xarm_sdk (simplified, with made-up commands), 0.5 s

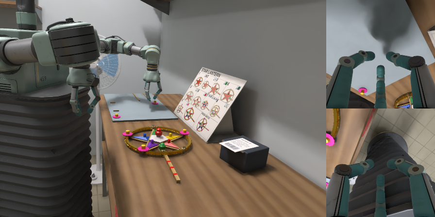R 267 -60 149, 0 0 -100, -89 -46 0, 31, tips 0 -24 147, 20 12 146, -21 12 146. L 384 487 85, 0 -1 -100, 95 32 0, 27, tips 0 21 146, 18 -11 147, -19 -10 147. Base. Camera 698 -838 418, -17 94 -28, 98 19 6
right.set_servo_cartesian([267.0, -60.5, 148.7, 180.0, -0.2, -62.4])
right.set_gripper_position(188)
right.move_thumb(0.0, -23.8, 146.7)
right.move_index(20.5, 11.8, 146.5)
right.move_middle(-20.5, 11.8, 146.2)
left.set_servo_cartesian([384.0, 486.8, 84.6, -179.9, 0.4, 108.4])
left.set_gripper_position(159)
left.move_thumb(0.0, 21.0, 146.3)
left.move_index(18.5, -10.9, 146.8)
left.move_middle(-18.5, -10.5, 146.5)
base.move(0.0, 0.0, 0.0)

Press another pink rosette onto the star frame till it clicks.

right.set_servo_cartesian([266.9, -60.7, 148.6, 180.0, -0.1, -62.4])
right.move_index(20.0, 12.1, 146.4)
right.move_middle(-20.1, 11.9, 146.2)
left.set_servo_cartesian([380.4, 609.0, 74.7, -179.9, 0.0, 107.6])
left.set_gripper_position(160)
left.move_thumb(0.0, 21.3, 146.4)
left.move_index(17.7, -10.3, 146.0)
left.move_middle(-18.1, -10.0, 145.8)
base.move(-0.1, 0.2, 0.0)
